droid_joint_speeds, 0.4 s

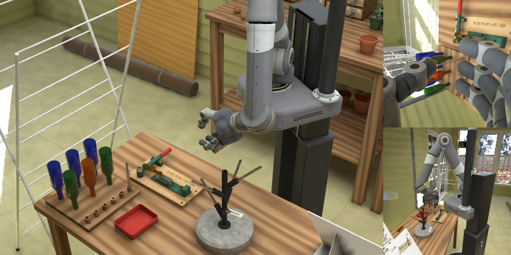R joints -45 23 9 134 -71 83 -47, 351 94 343, 25 -76 -60, -28 54 -79, 26, tips 0 -26 176, 30 23 178, 0 23 178, -30 23 178. Torso joints 870. Base. Camera 925 1433 1388, -30 -76 -58, -92 38 -3

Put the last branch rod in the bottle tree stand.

[0.15, 0.05, -0.19, -0.07, 0.03, 0.00, 0.43, 0.83, 0.000, 0.000, 0.000, 0.000, 0.000, 0.000, 0.000, 0.000, 0.000, 0.000, 0.000, 0.000, 0.000, 0.000, 0.000, 0.000]
